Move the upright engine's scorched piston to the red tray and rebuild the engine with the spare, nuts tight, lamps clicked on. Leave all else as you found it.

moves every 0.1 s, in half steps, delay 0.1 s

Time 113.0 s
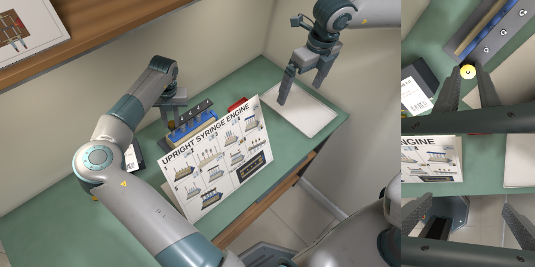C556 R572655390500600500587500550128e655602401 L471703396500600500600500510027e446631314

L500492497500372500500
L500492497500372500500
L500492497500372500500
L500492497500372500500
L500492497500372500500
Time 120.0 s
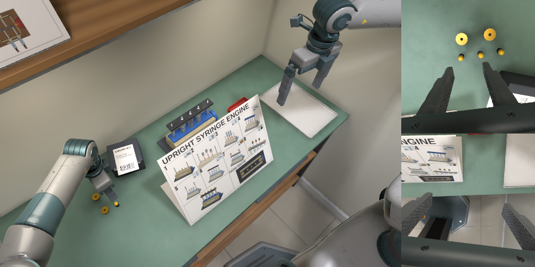C556 R572655390500600500587500550128e655602401 L423717341500600500435500576053e422631257

L578428583
L584438586e524462595
L587446589e530462600
L587452589
L588454590
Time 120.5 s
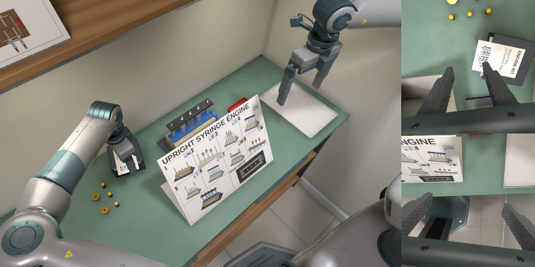C556 R572655390500600500587500550128e655602401 L441704360500600500435500576053e427623277

L588454590
L589458589
L589464589e556480603
L589474592e563482604
L592486594
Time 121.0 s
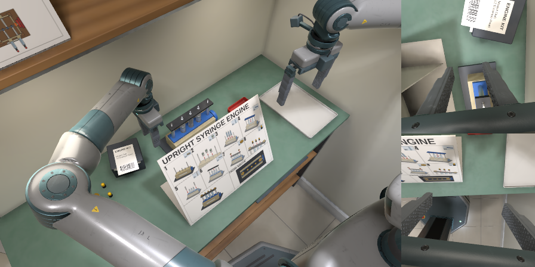C556 R572655390500600500587500550128e655602401 L458696378500600500435501576053e435619294

L592498594
L592506594
L590508594
L589508592
L578508580
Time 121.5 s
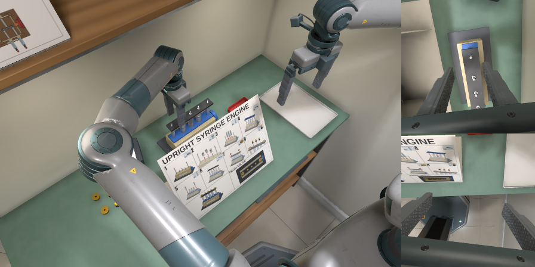C556 R572655390500600500587500550128e655602401 L478697399500600499435501576053e451619316

L560504559
L537502537
hold
L506498503
hold
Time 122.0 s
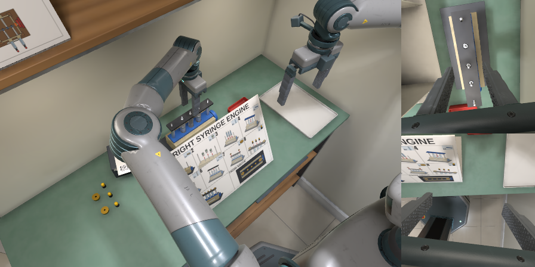C556 R573655390500600500587500550128e655602401 L488698410500600500435500576053e463622329

hold
hold
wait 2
L499514499
L499530499
L500542497
